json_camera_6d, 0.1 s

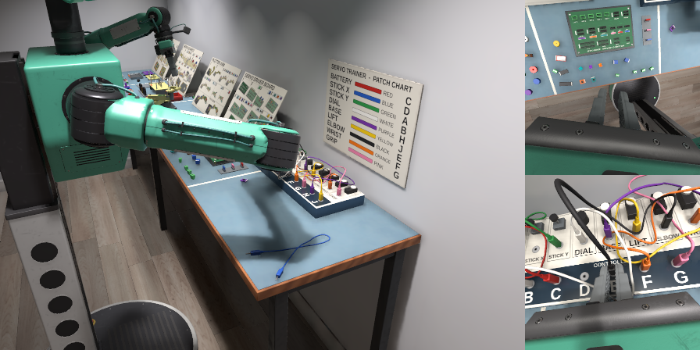R 87 -18 1401, 63 48 61, 46 40 -79, 10. L -343 -397 1541, 22 92 31, 12 29 -95, 19. Base. Camera 669, 0 -90 -44
{"right": {"position": [0.087, -0.018, 1.401], "rotation": [0.625, -0.780, -0.034, 0.459, 0.402, -0.792], "gripper": 0.010}, "left": {"position": [-0.343, -0.397, 1.541], "rotation": [0.969, -0.242, 0.047, 0.120, 0.295, -0.948], "gripper": 0.019}, "base": [0.000, 0.000, 0.000]}

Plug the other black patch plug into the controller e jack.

{"right": {"position": [0.086, -0.015, 1.402], "rotation": [0.632, -0.775, -0.027, 0.459, 0.402, -0.792], "gripper": 0.000}, "left": {"position": [-0.344, -0.398, 1.541], "rotation": [0.969, -0.243, 0.047, 0.120, 0.295, -0.948], "gripper": 0.019}, "base": [0.000, 0.000, 0.000]}
